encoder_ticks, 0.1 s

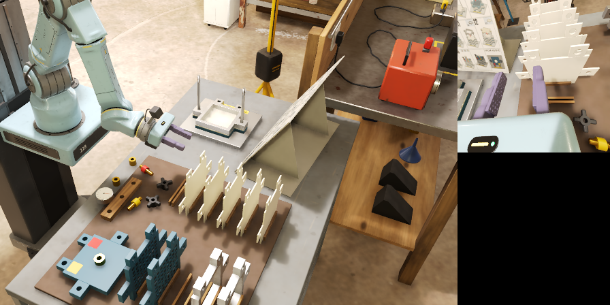R joints 22 30 7 138 136 72 -19, 570 -78 174, 96 10 -28, 11 -99 2, 42. Torso joints 541. Base. Camera 1027 -869 962, -28 69 -66, 91 40 4
2301,2388,2125,3620,3601,2871,1827,42,541,0,0,2048

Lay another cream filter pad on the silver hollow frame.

2277,2430,2121,3616,3655,2959,1774,42,541,0,0,2048
